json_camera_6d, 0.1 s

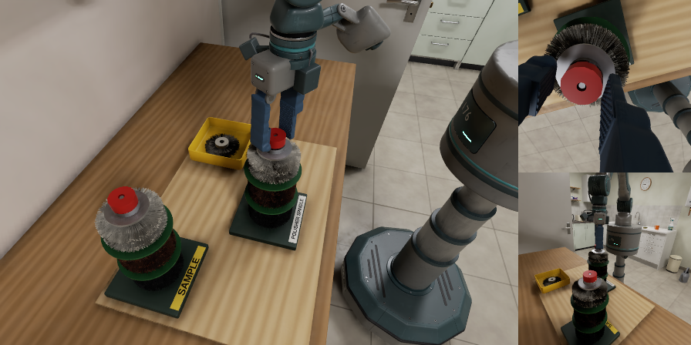R 45 -74 529, -1 68 73, 75 -48 45, 46. Camera 1443, 1 -67 -74
{"arm": {"position": [0.045, -0.074, 0.529], "rotation": [-0.657, -0.557, 0.508, 0.754, -0.477, 0.451], "gripper": 0.046}}

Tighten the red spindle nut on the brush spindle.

{"arm": {"position": [0.038, -0.077, 0.532], "rotation": [-0.889, -0.345, 0.300, 0.457, -0.657, 0.599], "gripper": 0.046}}
